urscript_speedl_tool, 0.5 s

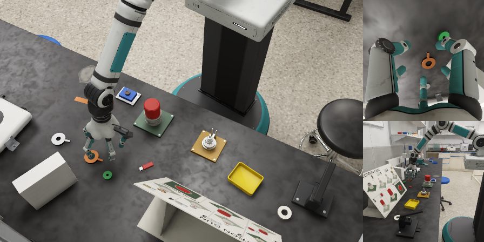R -275 1078 592, -10 98 -16, -98 -13 -17, 91, tips 0 -54 147, 51 -17 147, 32 43 146, -32 44 147, -51 -17 147. Base. Camera 1153, -1 84 54, 100 1 0

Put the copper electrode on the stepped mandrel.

speedl(in_tool([-0.026, 0.089, 0.039, 0.26, -0.24, -0.19]), a=5)
rq_move(108)
set_thumb([0.000, 0.000, 0.000])
set_index([0.000, 0.000, 0.000])
set_middle([0.000, 0.000, 0.000])
set_ring([0.000, 0.000, 0.000])
set_little([0.000, 0.000, 0.000])
set_base([0.000, 0.000, 0.000])
